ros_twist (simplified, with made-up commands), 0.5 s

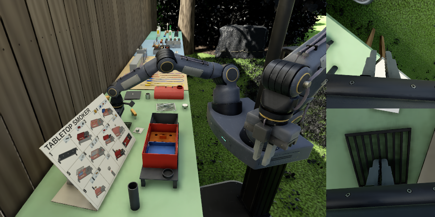R 639 -293 24, 0 0 -100, 29 96 0, 3. L 272 388 297, 0 0 -100, -34 94 0, 16. Base. Camera 618 729 675, -20 -85 -48, -97 23 -1

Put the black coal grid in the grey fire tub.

right_twist: {linear: {x: -0.001, y: -0.001, z: 0.082}, angular: {x: 0.00, y: 0.00, z: 0.00}}
right_gripper: {position: 0.000}
left_twist: {linear: {x: 0.000, y: 0.000, z: 0.000}, angular: {x: 0.00, y: 0.00, z: 0.00}}
left_gripper: {position: 0.016}
cmd_vel: {linear: {x: 0.000, y: 0.000}, angular: {z: 0.000}}
